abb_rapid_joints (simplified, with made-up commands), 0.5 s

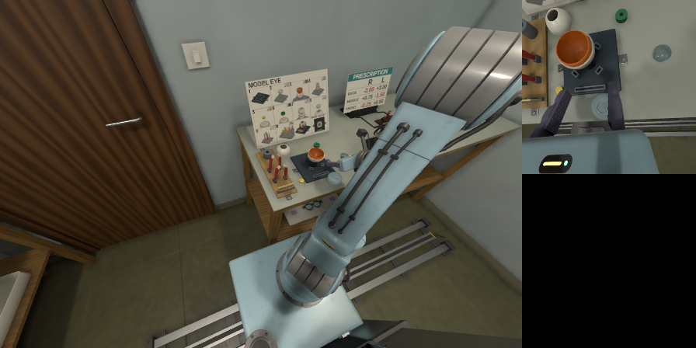R joints 60 18 -7 134 -81 -55 -127, 345 -308 108, 74 5 -67, 6 -100 0, 59. Torso joints 460. Base. Camera 11 159 601, 59 -22 -78, -35 -94 0
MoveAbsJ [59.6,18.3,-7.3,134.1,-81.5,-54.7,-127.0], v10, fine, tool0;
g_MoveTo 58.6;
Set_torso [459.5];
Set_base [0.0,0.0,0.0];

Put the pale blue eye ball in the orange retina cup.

MoveAbsJ [64.4,22.8,-9.0,132.9,-86.3,-60.6,-130.9], v100, fine, tool0;
g_MoveTo 46.0;
Set_base [0.0,-0.2,0.0];
